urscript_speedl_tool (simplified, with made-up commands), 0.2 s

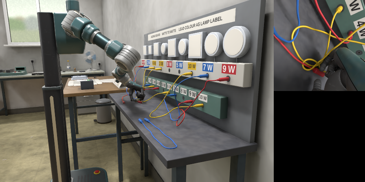R 2 295 1250, 14 94 -31, 91 0 41, 10, tips 18 29 106, 18 64 107, 6 44 74, -10 40 66, -21 39 59. Base. Camera 1085, 0 18 98, 100 3 0

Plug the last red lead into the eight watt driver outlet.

speedl(in_tool([0.007, -0.016, 0.026, 0.00, 0.00, 0.00]), a=5)
rq_move(228)
set_thumb([0.000, 0.000, 0.000])
set_index([0.000, 0.000, 0.000])
set_middle([0.000, 0.000, 0.000])
set_ring([0.000, 0.000, 0.000])
set_little([0.000, 0.000, 0.000])
set_base([0.000, 0.000, 0.00])
